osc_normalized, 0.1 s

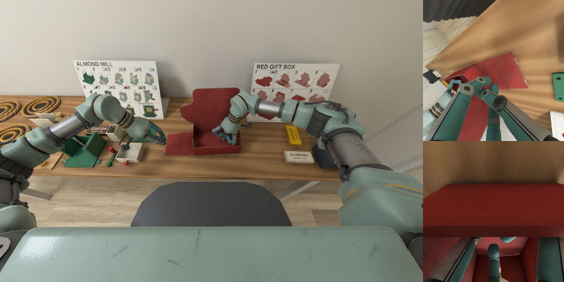R 532 -67 15, -1 23 -97, -89 45 11, 12, tips 0 4 145, 16 10 109, -16 10 109. L 452 223 102, 2 -53 -85, -4 85 -53, 18, tips 0 -26 136, 9 -9 151, -12 -6 151. Base. Head 0 55. Camera 96 1 617, 57 0 -82, 0 -100 0

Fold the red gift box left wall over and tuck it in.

[0.000, 0.000, 0.000, 0.000, 0.000, 0.000, 0.74, 0.000, -0.007, 0.002, 0.000, 0.000, 0.000, 0.000, 0.000, 0.000, 0.000, 0.000, 0.000, 0.000, 0.000, 0.000, 0.91, 0.000, -0.001, -0.007, 0.007, -0.005, -0.070, -0.019, -0.014, -0.075, 0.000, 0.000, 0.000, 0.000, 0.000]
